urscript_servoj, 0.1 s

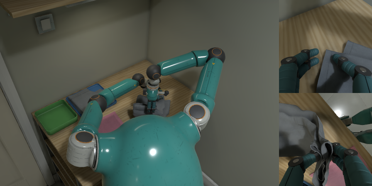R joints 130 75 -90 137 111 -76 -73, 332 -147 925, -7 2 -100, -93 36 8, 0, tips 0 -10 145, 12 4 147, -12 5 147. L joints 102 5 -65 53 -94 49 -127, 524 -300 820, 5 -68 -73, -99 8 -15, 29, tips 0 24 145, 12 -23 147, -12 -22 146. Torso joints 394. Base. Camera -436 239 1820, 68 -28 -67, -35 -94 4
servoj([2.2645, 1.3111, -1.5761, 2.3871, 1.9301, -1.3304, -1.2813]) # right
rq_move(255) # right
set_thumb([0.000, -0.010, 0.145]) # right
set_index([0.012, 0.004, 0.147]) # right
set_middle([-0.012, 0.005, 0.147]) # right
servoj([1.7759, 0.0870, -1.1425, 0.9295, -1.6375, 0.8481, -2.2176]) # left
rq_move(195) # left
set_thumb([0.000, 0.024, 0.145]) # left
set_index([0.012, -0.023, 0.147]) # left
set_middle([-0.012, -0.022, 0.146]) # left
set_torso([0.394])
set_base([0.000, 0.000, 0.0000])

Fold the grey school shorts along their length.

servoj([2.2646, 1.3123, -1.5758, 2.3863, 1.9314, -1.3309, -1.2830]) # right
rq_move(254) # right
set_thumb([0.000, 0.016, 0.131]) # right
set_index([0.012, -0.016, 0.136]) # right
set_middle([-0.012, -0.016, 0.136]) # right
servoj([1.7707, 0.0908, -1.1469, 0.9390, -1.6388, 0.8466, -2.2466]) # left
rq_move(214) # left
set_thumb([0.000, 0.019, 0.146]) # left
set_index([0.012, -0.018, 0.147]) # left
set_middle([-0.012, -0.018, 0.146]) # left
